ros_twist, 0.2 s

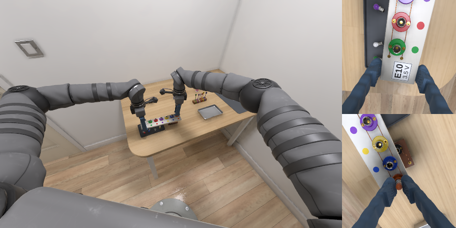R 616 62 895, 2 2 -100, 97 23 2, 9. L 502 253 875, 0 0 -100, -88 -47 0, 59. Camera 99 14 1427, 68 12 -73, 17 -99 0

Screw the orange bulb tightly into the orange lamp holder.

right_twist: {linear: {x: 0.000, y: 0.000, z: 0.000}, angular: {x: 0.02, y: 0.03, z: -1.90}}
right_gripper: {position: 0.009}
left_twist: {linear: {x: 0.000, y: 0.000, z: 0.000}, angular: {x: 0.00, y: 0.00, z: 0.00}}
left_gripper: {position: 0.050}
